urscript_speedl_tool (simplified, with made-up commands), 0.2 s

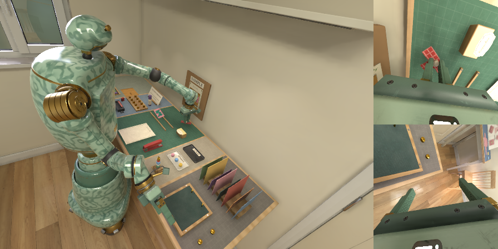R 18 633 294, 60 67 -44, 36 -72 -60, 110. L 109 719 1013, 1 100 1, -80 1 -60, 14. Base. Camera 777, 9 59 80, 99 -15 0

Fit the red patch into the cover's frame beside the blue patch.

right: speedl(in_tool([0.000, 0.000, 0.000, 0.00, 0.00, 0.00]), a=5)
right: rq_move(0)
left: speedl(in_tool([-0.230, 0.061, -0.120, -0.01, 0.00, -0.65]), a=5)
left: rq_move(255)
set_base([0.000, 0.000, 0.00])
